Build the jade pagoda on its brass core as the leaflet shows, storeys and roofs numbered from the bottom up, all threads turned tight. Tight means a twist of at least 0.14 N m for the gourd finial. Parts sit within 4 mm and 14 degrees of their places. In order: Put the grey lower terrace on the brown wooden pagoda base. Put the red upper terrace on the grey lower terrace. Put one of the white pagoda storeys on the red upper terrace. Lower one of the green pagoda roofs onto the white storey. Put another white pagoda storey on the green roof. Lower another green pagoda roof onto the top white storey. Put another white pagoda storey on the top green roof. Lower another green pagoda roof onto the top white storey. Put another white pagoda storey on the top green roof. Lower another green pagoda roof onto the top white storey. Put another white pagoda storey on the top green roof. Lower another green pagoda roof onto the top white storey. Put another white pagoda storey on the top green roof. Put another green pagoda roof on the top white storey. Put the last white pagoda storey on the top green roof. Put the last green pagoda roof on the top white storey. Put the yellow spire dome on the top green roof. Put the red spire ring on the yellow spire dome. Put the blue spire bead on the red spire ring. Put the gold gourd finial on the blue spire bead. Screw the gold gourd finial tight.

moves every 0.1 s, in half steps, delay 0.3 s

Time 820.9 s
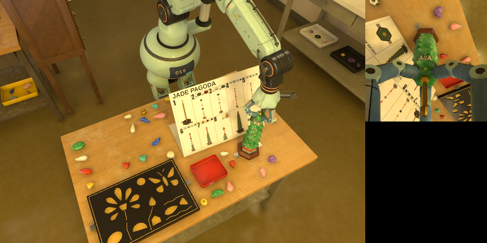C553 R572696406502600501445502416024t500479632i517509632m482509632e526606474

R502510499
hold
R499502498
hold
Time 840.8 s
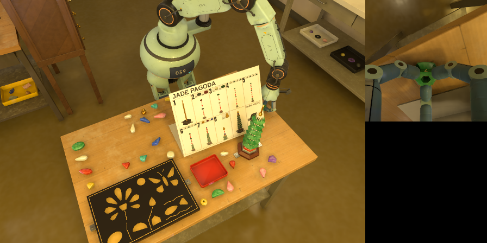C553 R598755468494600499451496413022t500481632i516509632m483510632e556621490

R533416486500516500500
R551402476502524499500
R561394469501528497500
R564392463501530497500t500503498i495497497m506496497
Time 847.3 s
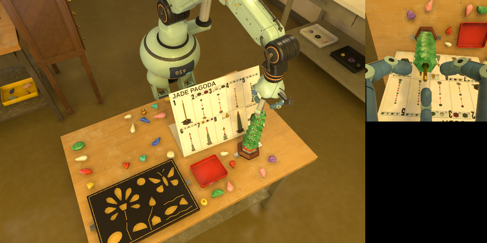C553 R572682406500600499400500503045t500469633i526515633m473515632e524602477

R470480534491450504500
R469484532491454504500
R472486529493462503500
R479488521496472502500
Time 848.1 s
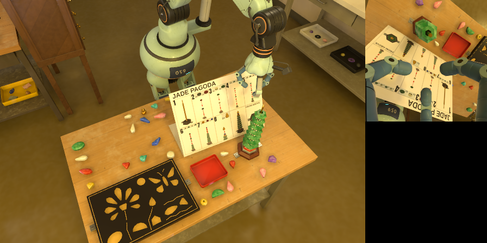C553 R562670416500599489413495451045t500469633i526515633m473515632e515586493

hold
hold
B500497500
B501493500
B502489500
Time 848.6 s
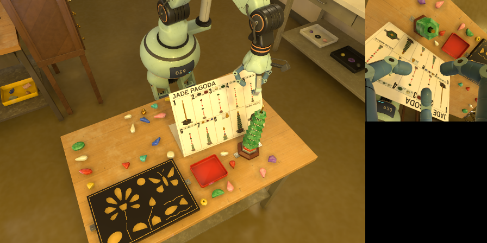C553 R561670417501599489415495448045t500469633i526515633m473515632e514584494

R496500497 B502484500
B503479501
B504475501
B504472501
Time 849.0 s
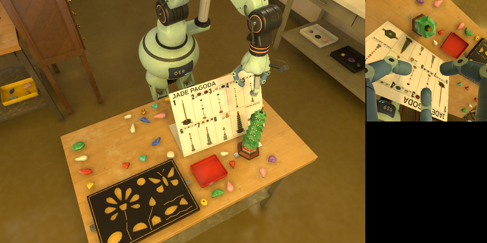C553 R559670416501599489415495448045t500469633i526515633m473515632e512584492

B505470500
B505467500
B505465501
B505463501
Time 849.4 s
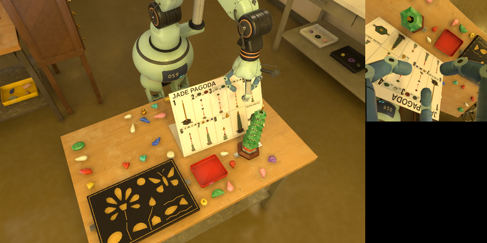C553 R550670409501599489415495448045t500469633i526515633m473515632e503584486

B506463501
B506463501
B506464501
B505465501
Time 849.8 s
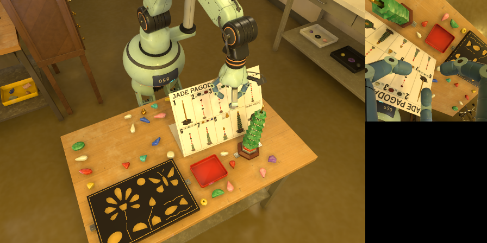C553 R538670401501599489415495448045t500469633i526515633m473515632e491584477

B505467501
B505469500
B504471500
B504475500
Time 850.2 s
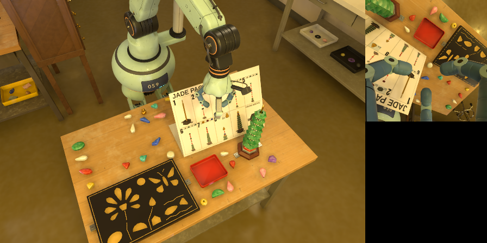C553 R525670391501599489415495448045t500469633i526515633m473515632e478584468

B503479501
B502484501
B502488500
B502492500
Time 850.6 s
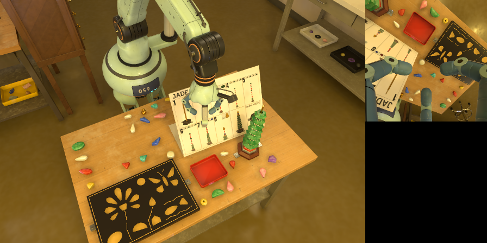C553 R516670384501599489415495448045t500469633i526515633m473515632e468584460

hold
hold
hold
hold
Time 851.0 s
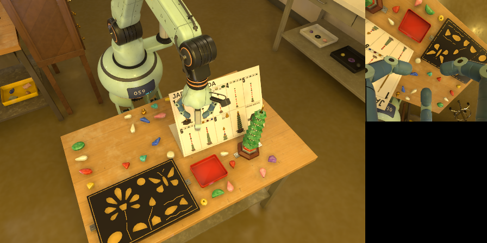C553 R511670380501599489415495447045t500469633i526515633m473515632e463584457

hold
R500514491498494501500
R503528483497484499500
R504544471496474500500
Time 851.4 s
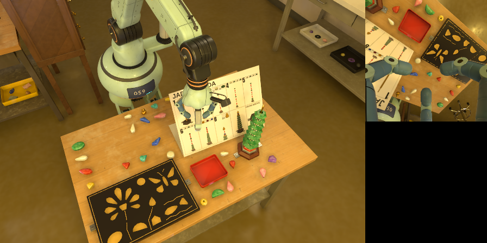C553 R511670380501599489415495447045t500469633i526515633m473515632e463584457

R504556461493464499500
R501568451490454498500
R499576447489446496500
R500580449489440494500
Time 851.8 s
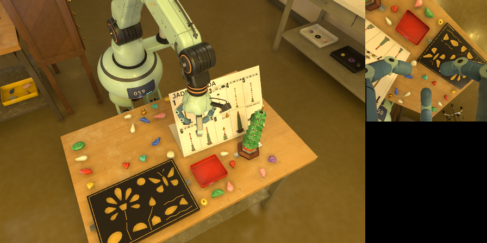C553 R511675377502599488421494439045t500469633i526515633m473515632e465587454

R499580456489440494500
R499582461489438492500
R501580464491438491500
R501582464491440491500
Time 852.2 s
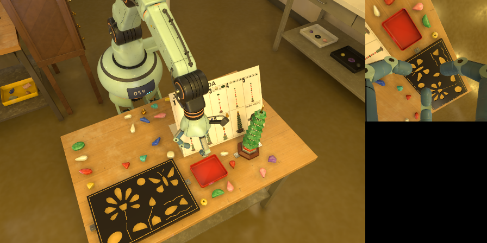C553 R512691366510598483450491414045t500469633i526515633m473515632e466593445

R502584466493440490500
R503586468492438488500
R505588469494438487500
R508588465497440488500
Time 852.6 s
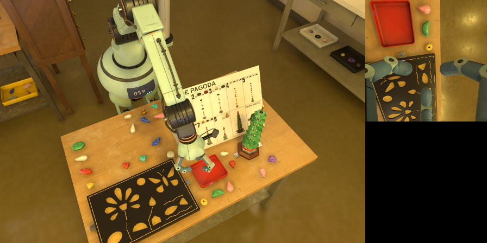C553 R512709358524596485493487401045t500469633i526515633m473515632e466603435

R510588464497444488500
R513578467499452489500
R513564472500464491500
R512542479499476494500
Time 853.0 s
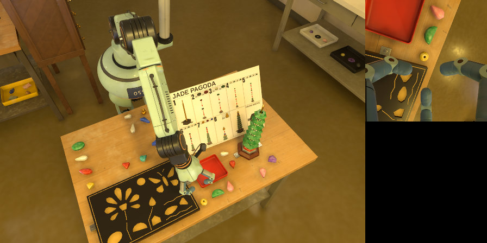C553 R514728351536593497537482409045t500469633i526515633m473515632e466622422

R509522487498488496500
R505510496
R502504499500498500500
hold
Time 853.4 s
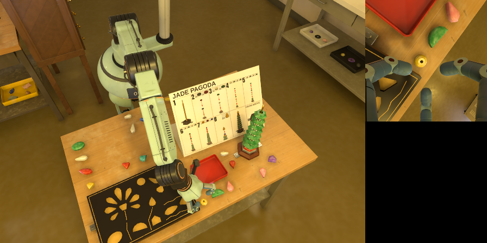C553 R517742345541591508560480422045t500469633i526515633m473515632e466644413

R500500500
R501502502
R506516504500496500500
R511530506500490500500
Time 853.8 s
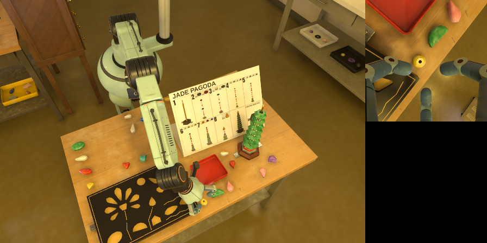C553 R518743345542591509562479424045t500469633i526515633m473515632e466648413

R514538507500490500500
R514534507500494500500
R514532507
R513528505
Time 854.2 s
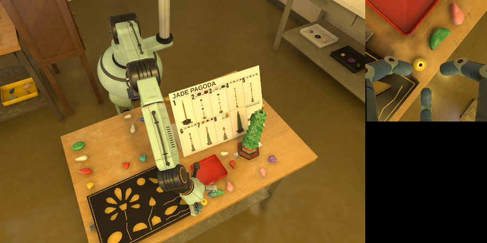C553 R519746346541591510564479426045t500469633i526515633m473515632e467651413

R510522502
R507516501
R507512501
R505508502
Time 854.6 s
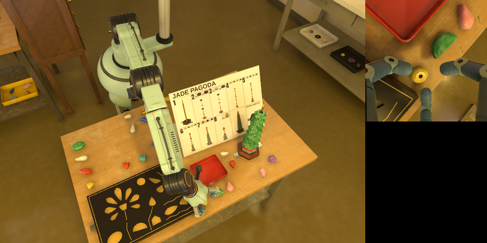C553 R522753347541591512566479428045t500469633i526515633m473515632e469658413

hold
R500504500
hold
hold
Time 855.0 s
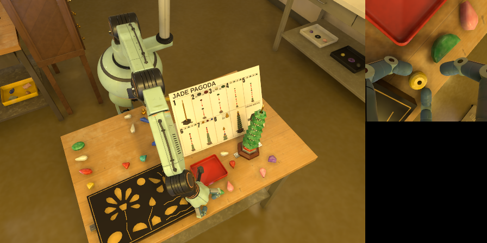C553 R523756347541591512566479428045t500469632i526515633m473515632e469661413

Rt500503501i496497500m504498500
hold
Rt500505501i496497500
Rt500504500i496498500m504498500
Rt500504500i496498500m504498500
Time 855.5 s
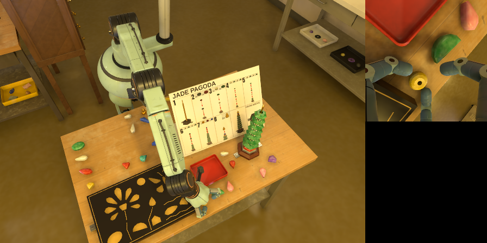C553 R523756347541591512566479428044t500470632i526515633m474515632e469661413

Rt500503500i496498500m504498500
Rt500500501i496498500m499500500
Rt500497500i496498500m499500500
Ri496498500
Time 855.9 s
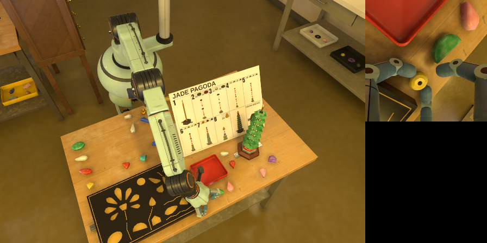C553 R523756347541591512566479428033t500476632i521512633m479513632e469661413

Ri496497500
R500500500t500499501i496497500
Ri496497500
Ri495498500
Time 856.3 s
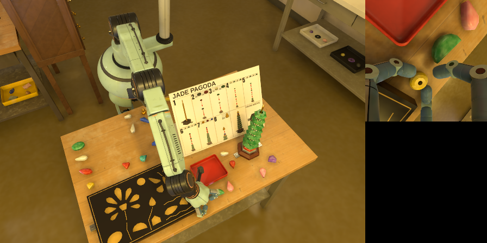C553 R523756347541591511566479428030t500475632i516509633m479513633e469661413

Ri495498500
Ri495498500
Ri495497500
Ri495497500
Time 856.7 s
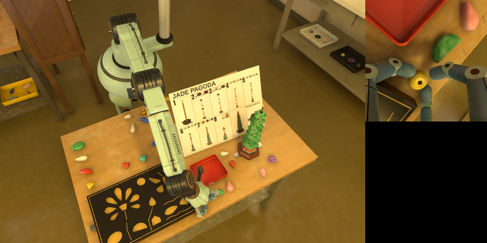C553 R523756347541591511566479428027t500474632i512506633m479513632e469661413

Rt500503500i499499499m501499500
Rt500505499i497498497m504497498
Rm505497498
Rt500505499i497498498m505497498
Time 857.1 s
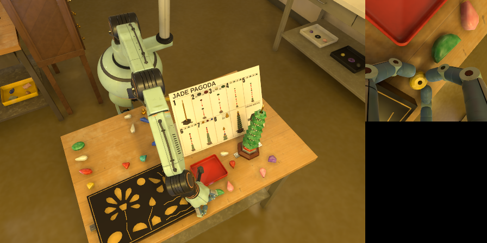C553 R523756347541591512566479428022t500475632i506504633m479513632e469661413

R500492500t500505498i496498497m506496497
R500482500i495497497m507495497
R500470500t500505497i495497496m507494496
R501456502t500506497
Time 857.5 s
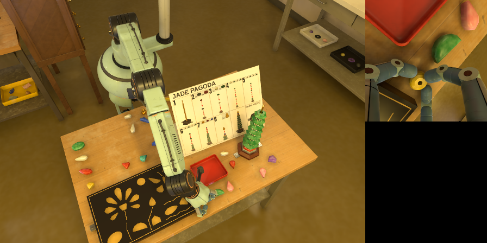C553 R523756347541591512566479428019t500477633i505503632m480513632e469661413

R504436505500502500500
R510416511500504500500
R521400526500506500500m508494495
R532390540500510500500t500507496i495498497m508493495
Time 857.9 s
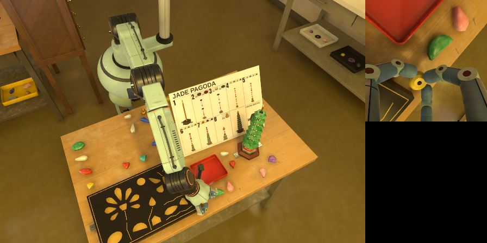C553 R523750347541590511566479428018t500477633i504502631m480513633e469655413

R543386553500512500500i495498496m509493494
R549392561501512502500t500508496i494498496m509492494
R553396566503512501500t500508495
R556400571502512499500
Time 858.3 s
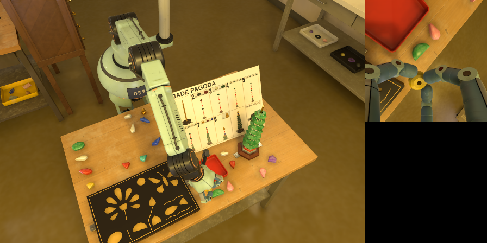C553 R528729352542590508562478425018t500477633i504502631m480513633e471633419

R559404574502512499500
R562410575503512501500
R565412578503512501500
R566416579500512500500
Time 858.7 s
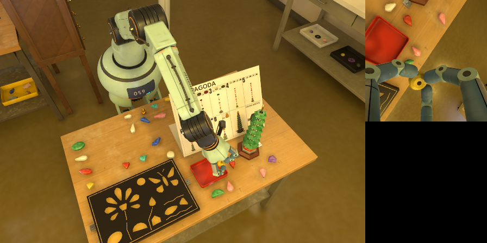C553 R539706367543590504554478419018t500478633i504502631m480513633e474611432

R570424582500512500500
R570432582502510499500t500506496i496499498m508492494
R565450571502508499500i497500499m507493495
R554466559502506499500
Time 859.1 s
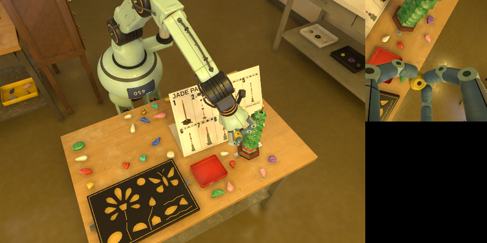C553 R553687383542591500546479414018t500478633i504502631m480513633e476597446

R542484542
R529494528500502500500
R515500513
hold
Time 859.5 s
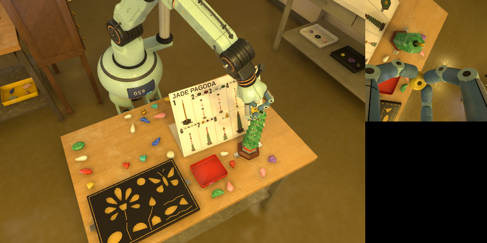C553 R566676399542591498541479411018t500478633i504503631m480513633e478592456

R500500500
hold
hold
R504500503
R507502506
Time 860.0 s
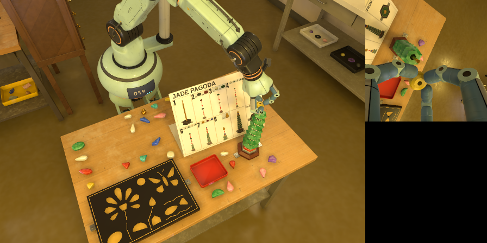C553 R570675403542591497540479411018t500478633i504503632m480513633e480592457

R510502506
R510502506
R510504506
R508504507
R508502507
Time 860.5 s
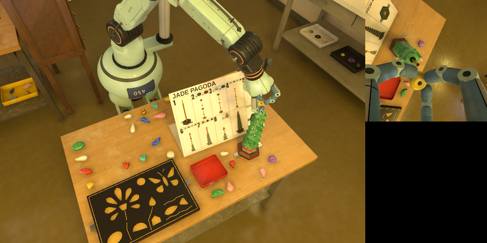C553 R571675404542591497540479411018t500478633i504503632m480513633e480592458

R508502507
R509504505
R507506506
R507508506
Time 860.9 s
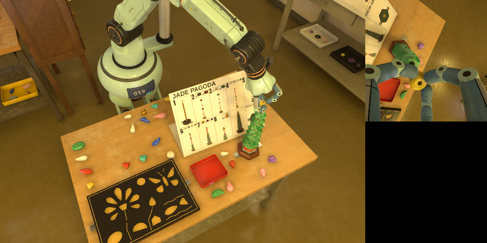C553 R573676405542591497540479411018t500478633i504503632m480513633e481593458

R504510503i498500499m507492494
R500510500
R500510500
R500512500
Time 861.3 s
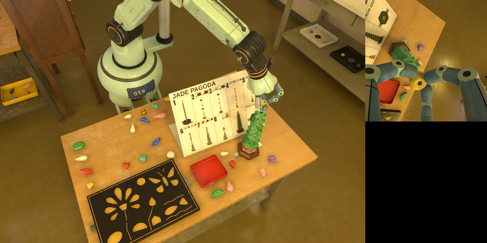C553 R575677406542591497540479411018t500478633i504503632m480513633e482593458

R500512500
R500512500
R500512500
R500512500
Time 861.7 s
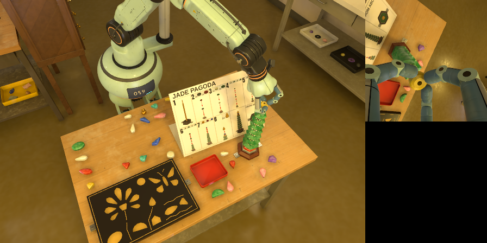C553 R575680406542591497540479411018t500478633i504503632m480513632e483594458

R500510500
R500510500
R500512500
R500512500
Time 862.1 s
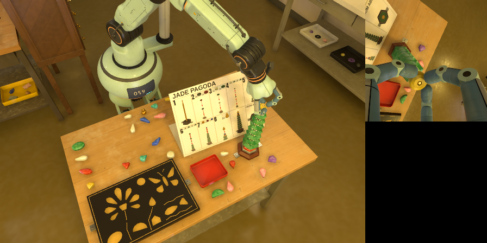C553 R575682406542591497540479411018t500478633i504503632m480512632e483594457

R500512500
R500510500
R500510500
R500512500
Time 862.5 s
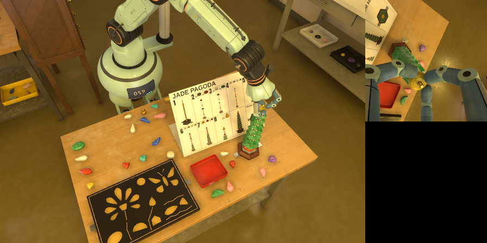C553 R575685406542591497540479411018t500478633i504503632m480512632e484595457

R500512500
R500510500
R500510500
R500508500
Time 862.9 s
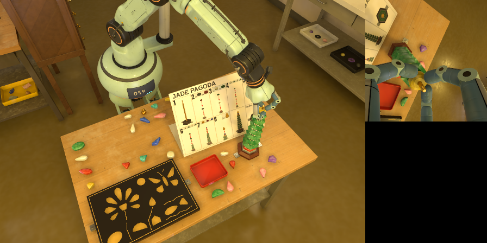C553 R575687406542591497540479411018t500478633i504503632m480512632e485596456

R500506500
Rt500507496i498498499
Ri497498499m509492494
R500500500t500508495i496497498m509491493
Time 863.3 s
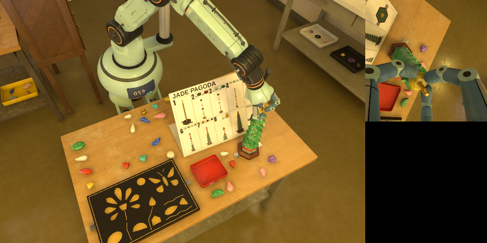C553 R575689407542591497540479411018t500478632i504504632m480513632e485596456

hold
hold
hold
hold
Rt500505498i498498499m505495497
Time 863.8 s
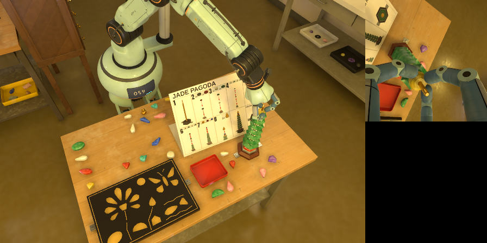C553 R575689407542591497540479411018t500478632i504503632m480513632e485596456

Rt500501500i499500500m501499500
Rt500498500i502501500m498501500
Rt500496500i504502500m496502500
Rt500491500i514507500m491504502
Rt500488502i522512501m488506507
Rt500495501i519510501m493503504
Rt500499500m500500498
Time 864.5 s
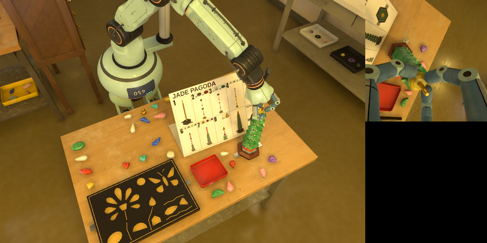C553 R575689407542591497540479411021t500476632i505504632m479514632e485596456

R502496499t500502499m504497495
R502488499
R500472500
R498452501
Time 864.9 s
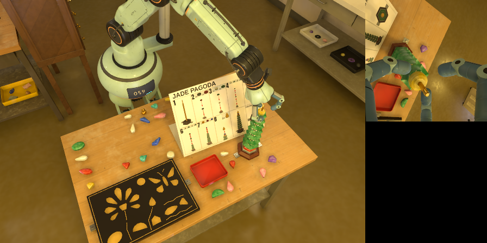C553 R575689407542591497540479411048t500468634i525515633m470518636e485596456

R499440503
R501440506501502502500
R501444522501504502500
R502450547502504504500
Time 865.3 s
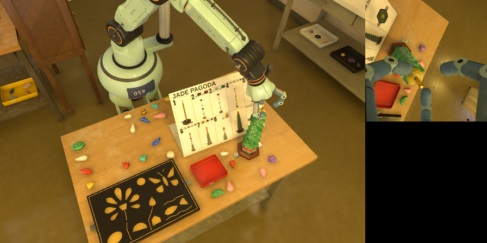C553 R575683406542591497540479411046t500469633i526515633m473515633e484595457

R503458576501506506500
R503472605502510508500
R501486623502512508500
R500500631502512510500
